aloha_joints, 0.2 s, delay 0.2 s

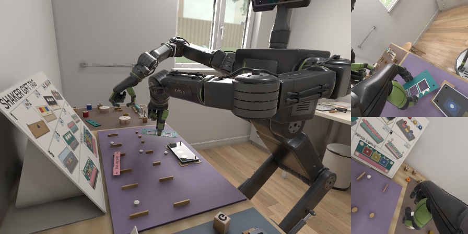R joints 117 57 -125 107 -115 56 -113, 536 -299 103, 0 -1 -100, 99 -15 0, 14, tips 17 26 106, 17 68 108, 6 43 74, -10 40 66, -21 39 60. L joints 84 9 -90 82 107 -57 -47, 430 -121 57, 8 -3 -100, 35 94 0, 43, tips 14 -16 124, 24 -73 125, 7 -76 125, -10 -42 56, -22 -42 51. Torso joints 338. Base. Camera 683 567 345, -40 -86 -31, -91 40 5
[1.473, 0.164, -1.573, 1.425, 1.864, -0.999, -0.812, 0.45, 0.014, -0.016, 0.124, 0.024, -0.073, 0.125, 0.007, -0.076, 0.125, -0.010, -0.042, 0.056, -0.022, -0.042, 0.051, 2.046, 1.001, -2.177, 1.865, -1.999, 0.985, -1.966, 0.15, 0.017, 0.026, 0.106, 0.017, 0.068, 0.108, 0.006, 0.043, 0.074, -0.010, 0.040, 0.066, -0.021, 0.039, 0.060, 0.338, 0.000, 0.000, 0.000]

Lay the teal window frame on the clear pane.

[1.448, 0.157, -1.504, 1.305, 2.048, -1.427, -1.413, 0.30, 0.016, -0.031, 0.122, 0.023, -0.066, 0.124, 0.007, -0.067, 0.123, -0.011, -0.043, 0.056, -0.021, -0.041, 0.051, 2.050, 1.002, -2.175, 1.866, -1.995, 0.987, -1.969, 0.15, 0.017, 0.026, 0.106, 0.017, 0.068, 0.108, 0.006, 0.043, 0.074, -0.010, 0.040, 0.066, -0.021, 0.039, 0.060, 0.336, 0.000, 0.000, 0.000]
